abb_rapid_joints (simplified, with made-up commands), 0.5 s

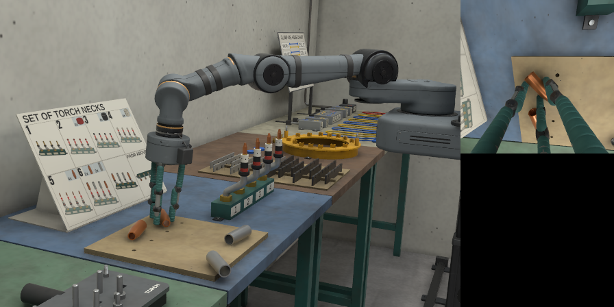R joints -29 -14 85 26 -22 76 -110, 599 445 19, 8 5 -100, -73 -68 -9, 39. Torso joints 886. Base. Camera -130 1659 475, 40 -89 -21, -91 -42 3
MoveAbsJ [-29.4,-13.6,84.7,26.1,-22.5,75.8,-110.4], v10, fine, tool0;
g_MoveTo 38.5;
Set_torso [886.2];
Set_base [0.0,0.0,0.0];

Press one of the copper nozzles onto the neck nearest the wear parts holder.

MoveAbsJ [-26.4,-17.7,80.3,30.3,-22.7,75.9,-109.4], v50, fine, tool0;
g_MoveTo 29.6;
Set_base [0.0,0.2,0.0];
